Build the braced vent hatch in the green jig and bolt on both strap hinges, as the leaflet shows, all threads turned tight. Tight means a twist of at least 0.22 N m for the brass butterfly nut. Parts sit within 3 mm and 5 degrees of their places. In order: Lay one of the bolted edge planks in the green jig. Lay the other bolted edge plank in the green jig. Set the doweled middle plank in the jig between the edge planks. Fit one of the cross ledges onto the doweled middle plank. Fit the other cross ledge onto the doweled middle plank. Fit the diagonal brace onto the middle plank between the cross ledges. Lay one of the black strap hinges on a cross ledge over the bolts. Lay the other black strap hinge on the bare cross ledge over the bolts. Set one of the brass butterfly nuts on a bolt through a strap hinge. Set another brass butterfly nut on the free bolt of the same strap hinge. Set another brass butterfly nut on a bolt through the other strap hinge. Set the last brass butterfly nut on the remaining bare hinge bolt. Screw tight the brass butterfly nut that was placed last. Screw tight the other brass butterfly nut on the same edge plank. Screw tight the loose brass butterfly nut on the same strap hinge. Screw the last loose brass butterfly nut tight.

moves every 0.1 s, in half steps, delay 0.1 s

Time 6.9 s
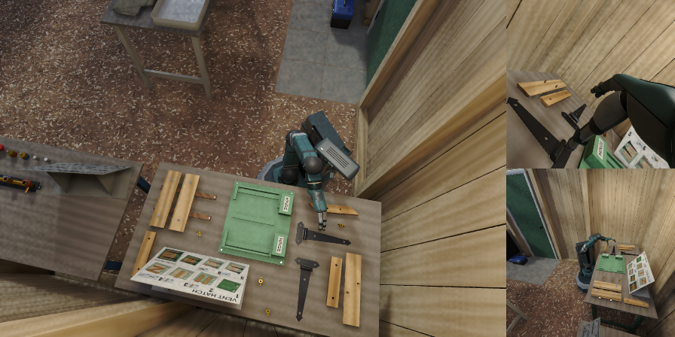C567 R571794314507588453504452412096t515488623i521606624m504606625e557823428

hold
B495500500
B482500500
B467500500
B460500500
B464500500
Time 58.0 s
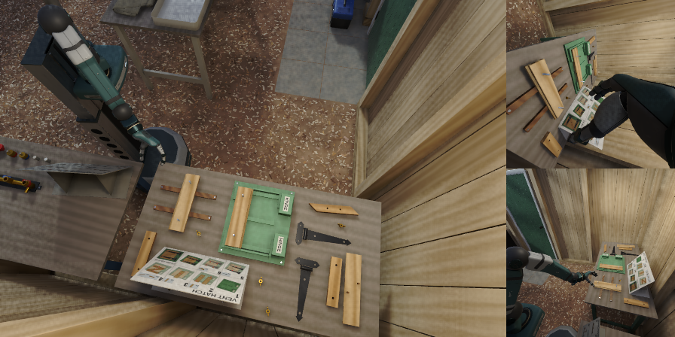C567 R389778375488572432598497480085t515497624i521597625m504598625e336665454

R537572440
R544582433
R548590428498500499500
R548590428
R545586432
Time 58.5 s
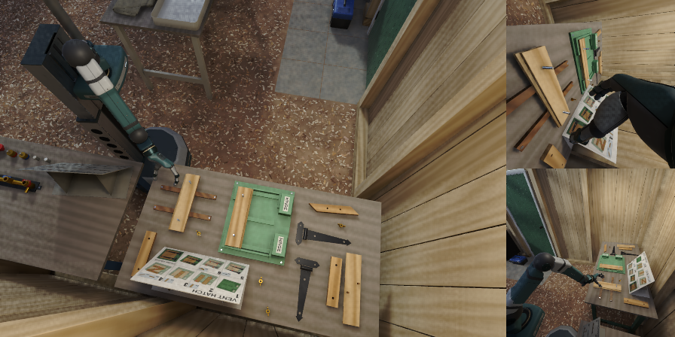C567 R400800357488572432598497479085t515497624i521597625m504598625e350687435

R543580438500500500500
R538572448
R531562458
R524552468498500499500
R517544480
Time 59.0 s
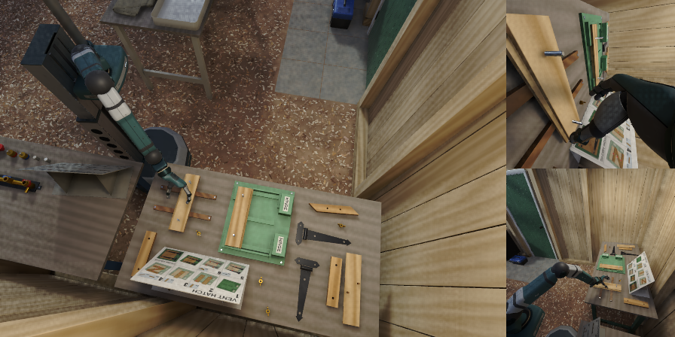C567 R409818344487572432598497479085t515497624i521597625m504598625e355706427

R510536490
R504528498
R502516501
hold
hold
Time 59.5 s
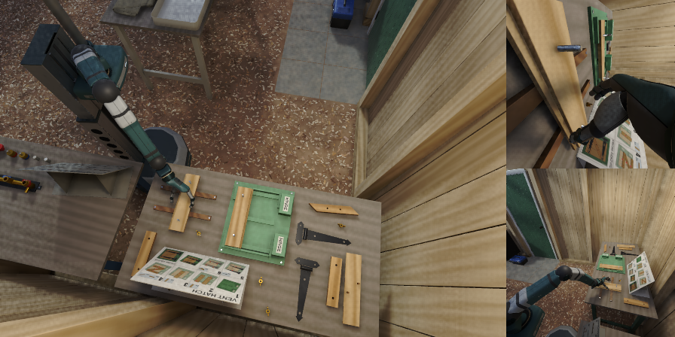C567 R411825342488572431598497479085t515497624i521597625m504598625e357715424

hold
hold
R500512500
R503524500
R503530500
R500528500
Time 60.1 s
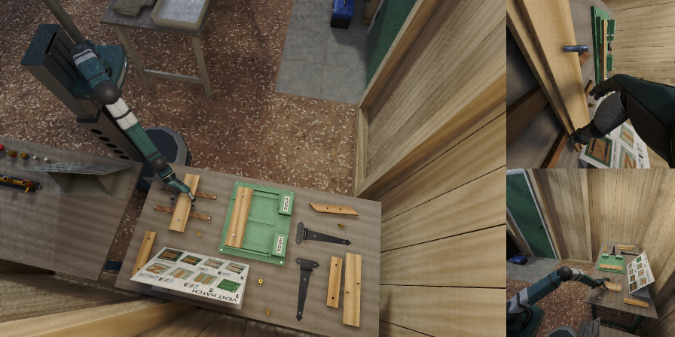C567 R411829342488572432598497479085t515497624i521597625m504598625e358717424

R499526502
R499520502
R502512501
hold
hold
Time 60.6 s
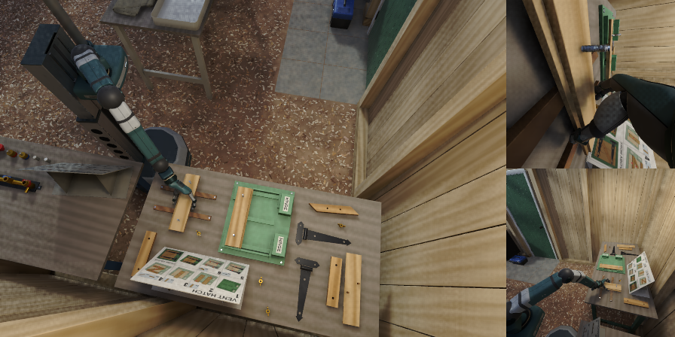C567 R411834342488572431598497479085t515497624i521597625m504598625e358723423

Rt500506500i500494500m500495500
hold
Rt500506500i500494500m500495500
Rt500501500i500499500m500495500
Rm500495500
Rt500517501i500489501
Rt501534498i500479500m500492500
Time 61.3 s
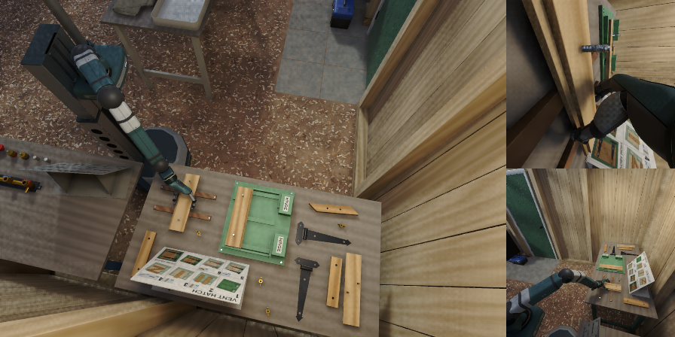C567 R411834342488572431598497479075t515501624i521591625m504591626e359723423

Rt502546492i499472497m500487498
Ri499472497
Rt503543492i499471497m500486498
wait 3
R500494500
R500486500
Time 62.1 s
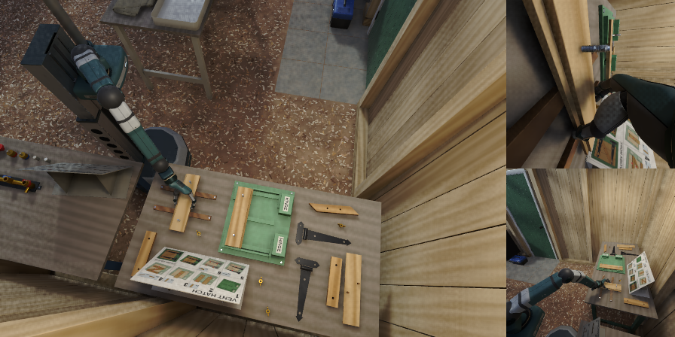C567 R411834342488572432598497479072t515504624i521591625m504592625e358723423

R500474500
R501462498
R511448496
R526438492500498500500
R543436485500496500500
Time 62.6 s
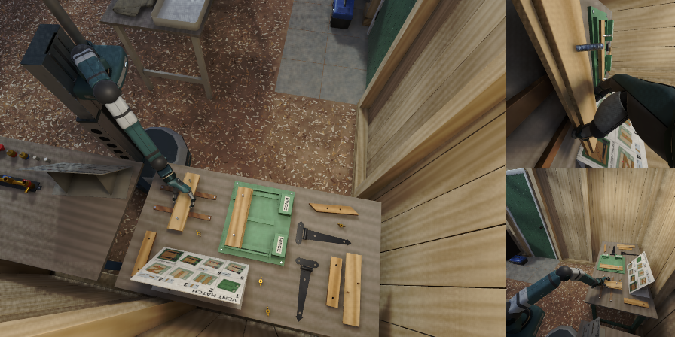C567 R414822341488572431598496480072t516504624i521591625m504592625e358714425

R558440478500494500500
R561450478500494500500
R557460483500494500500
R547468487
R539474491500496500500
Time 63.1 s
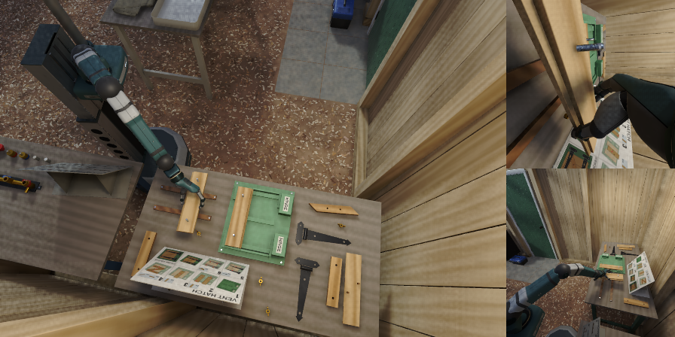C567 R429810336491572431599497484072t516504624i521591625m504592625e361715427

R532480494
R524484495
R511490498
R504496501498500499500
hold
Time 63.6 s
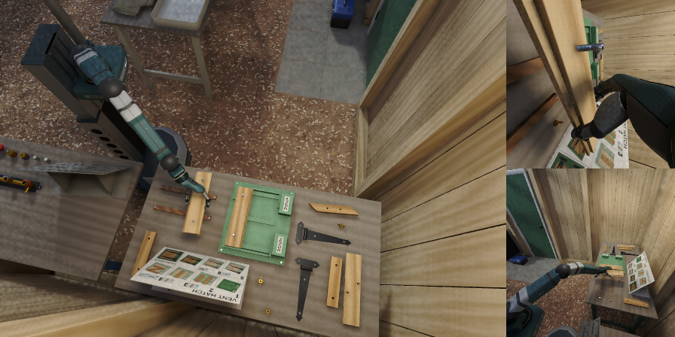C567 R434807335492572431599497486072t516504624i521591625m504592625e362716428

R500500503500500500500
hold
B505500499
B515500497
B526500495
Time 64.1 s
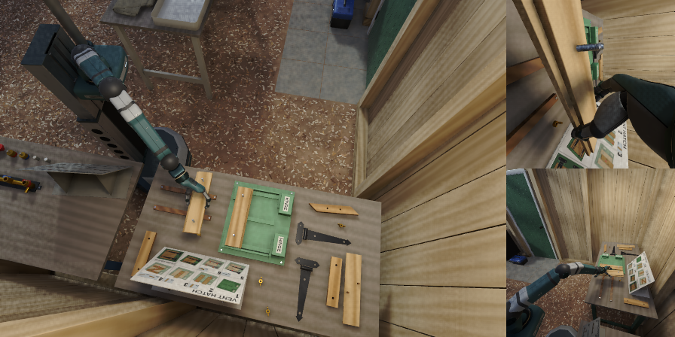C567 R435806334493572431599496486072t516504624i521591625m504592625e365716427

B536500493
B545500491
B553499489
B559499487
B563499488
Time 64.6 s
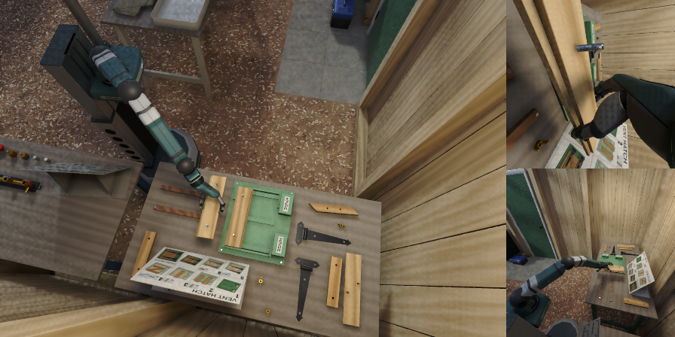C567 R455807327490572431598497482072t516504624i521591625m504592625e388716423

B565499488
B566499487
B565499488
B563499489
B558499489
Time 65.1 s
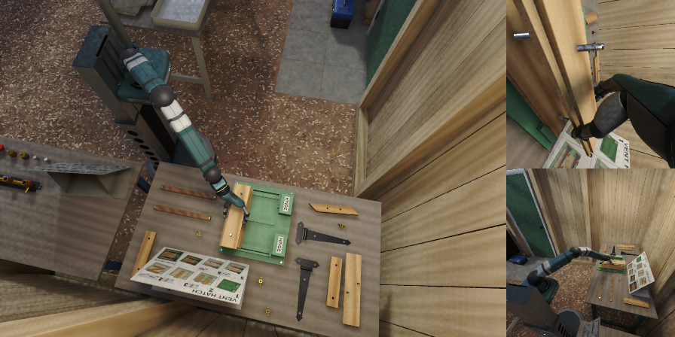C567 R483807316487572431597497477072t516504624i521591625m504592625e420716415

B552500490
R497496500t501543492m501486499 B544500492
B535500493
B526500494
B515500496
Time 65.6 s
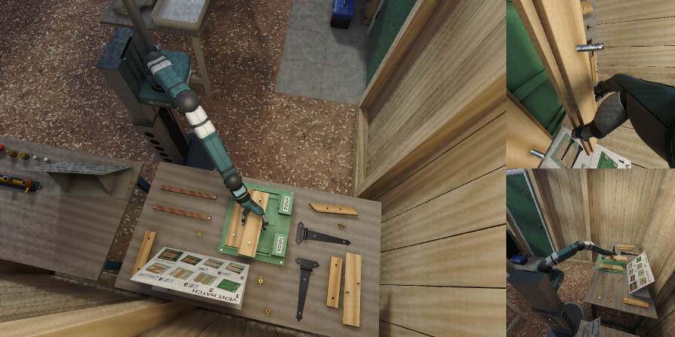C567 R500807308484572432597497474072t515504624i521591625m504592625e440716409

hold
hold
hold
hold
hold
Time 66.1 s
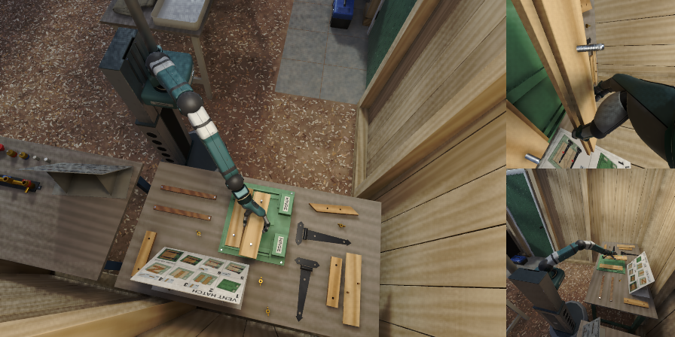C567 R500807308484572432597497474072t515504624i521591625m504592625e441716409

hold
hold
hold
R511510506t503543492
R522522511503498500500
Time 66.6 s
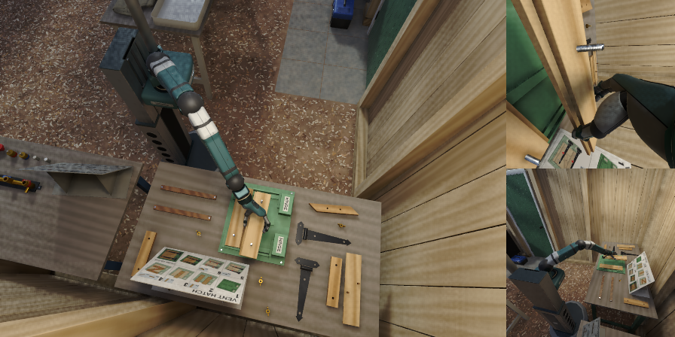C567 R501808308485572432597496474072t515504624i521591625m504592625e441717409

R533536517504496501500
R542544521504496501500
R542548524506496499500
R537548520504496498500
R530544517503496500500
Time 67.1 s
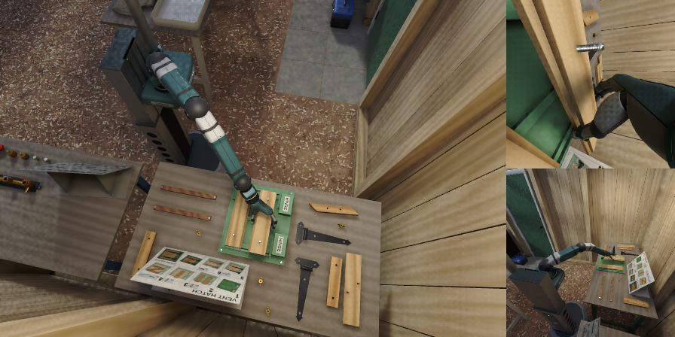C567 R511820313487575435597498478072t515504624i521591625m504592625e446728410

R519538511
R510530507
R504524505
R502512501t504543492
R502502501
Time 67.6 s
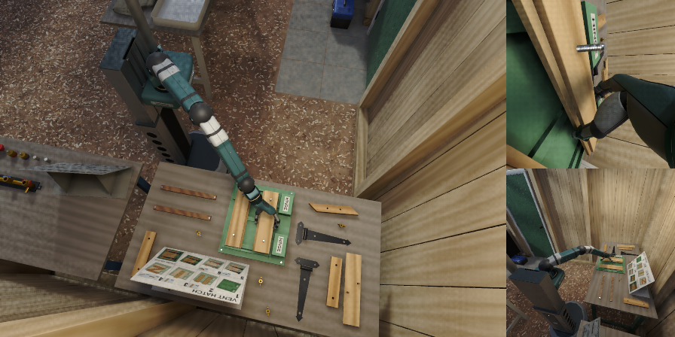C567 R514828315488575435598498479072t515504624i521591625m504592625e447736410

hold
hold
hold
R500500500
hold
R499504502
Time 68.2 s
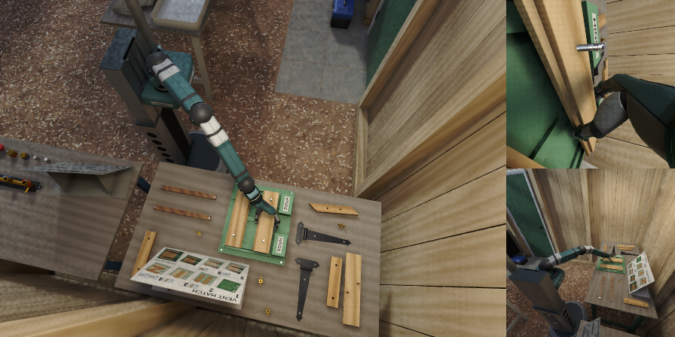C567 R514828315488575435598498479072t516504625i521591625m504592625e447736410

R499506502
R500508500
R502508501
R500508503
R502506501
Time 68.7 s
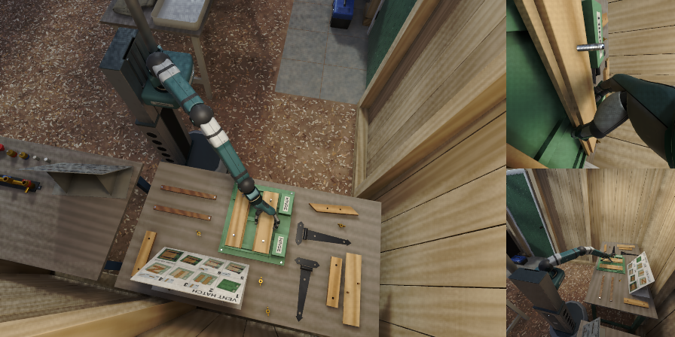C567 R513830315488575435598498479072t516504625i521591625m504592625e447738410

R500506500
R500506500
R499506502
hold
hold
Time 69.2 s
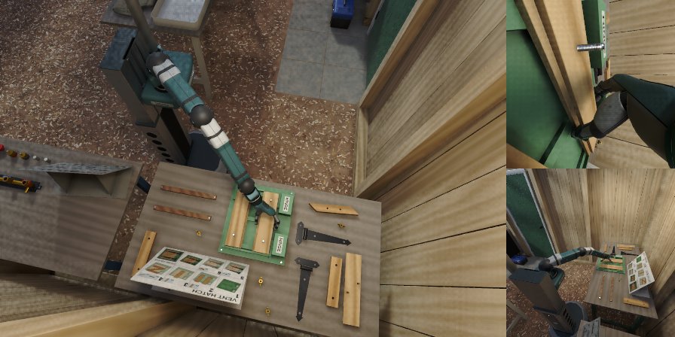C567 R513832315488575435598497479072t516504625i521591625m504592625e447740410

hold
R503502500
R506500499
R506500499
hold
R503500500
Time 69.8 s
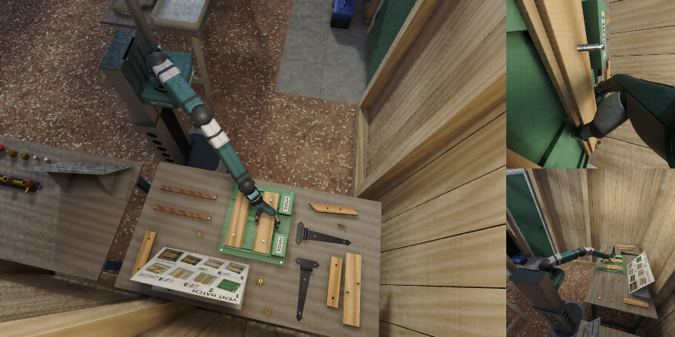C567 R514832315488575435598498479072t516503624i521591625m504592625e447741410

R503502500t501533496i499478499m500489499
Rt500511500i500493500m500496500
Rt500499500i500501500m500501500
Rt500498500i500504500m500504500
Rt501497500i500506500m500506500
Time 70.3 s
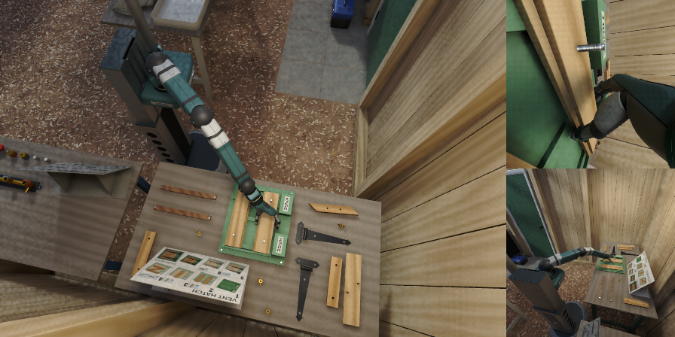C567 R514832315488575435598497479075t516501624i521591625m504592625e447741410

Rt500492500i500509500m500508500
Ri500504500m500504500
Rt499497500m500501500
R500496500t500502500
R500480500
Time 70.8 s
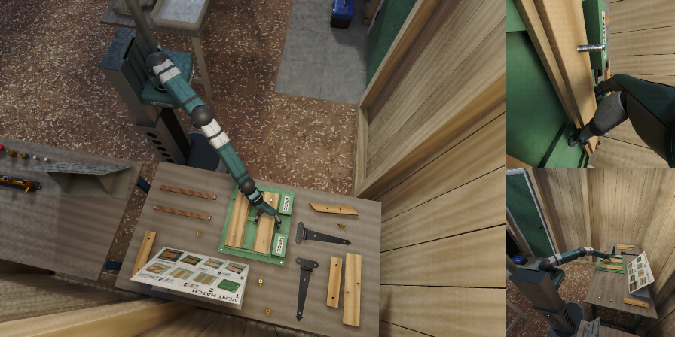C567 R515832315488575435598498479091t515493624i521598625m504599625e447741410

R498462499
R483448493504506495500
R463440483508516489500
R438448469511528481500
R412462460515536473500
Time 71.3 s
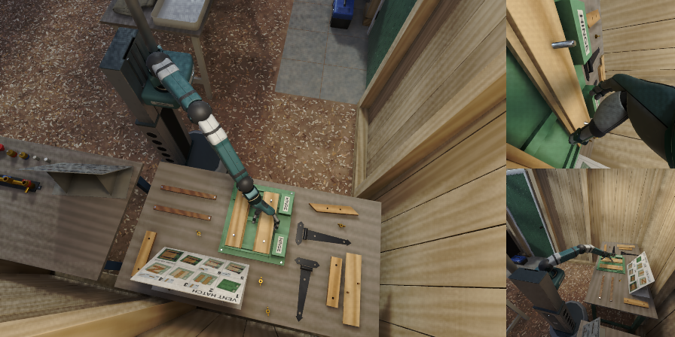C567 R509820312487578439595493471088t515495624i521598625m504599625e444727408

R399474458517542467500
R396478458518544466500
R393480463518544466500
R392480465515544466500
R389480468513544465500
